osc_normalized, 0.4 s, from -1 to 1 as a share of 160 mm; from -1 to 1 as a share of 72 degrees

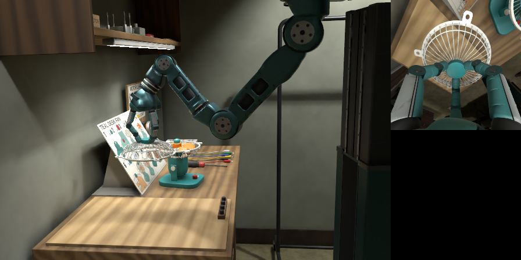R 547 -128 237, 0 0 -100, -100 -9 0, 35, tips 0 -26 152, 23 13 152, -21 12 152. Base. Camera 383 1102 495, 1 -98 -19, -100 0 -3

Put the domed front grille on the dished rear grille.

[-0.215, -0.612, 0.137, 0.002, -0.003, -0.016, 0.73, 0.000, 0.000, 0.000, 0.000, 0.000, 0.000, 0.000, 0.000, 0.000, 0.000, 0.000, 0.000]
